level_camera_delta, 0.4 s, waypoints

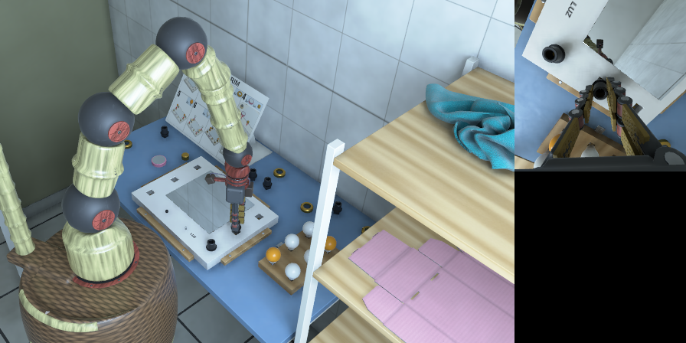R -8 1229 1160, 0 100 0, 14 0 99, 23. Base. Camera 1307, 3 66 75, 100 -5 0

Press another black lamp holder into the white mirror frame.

R500507500500502500492 B500500500
